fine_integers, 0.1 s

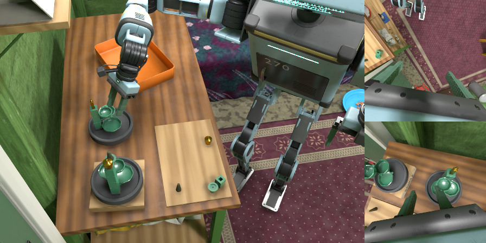R 549 -447 982, 44 -16 -88, -35 -94 0, 46. L 439 263 1124, 0 0 -100, 0 100 0, 110. Base. Camera 1113 160 1880, -54 -33 -77, -52 85 0
54946,-44691,98207,29257,-5264,7275,4628,43948,26300,112431,-12,31412,1,11000,0,0,0

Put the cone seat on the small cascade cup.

55580,-38860,98207,30515,-106,7576,4628,43967,26313,112417,-11,31412,-3,11000,2,-6,2
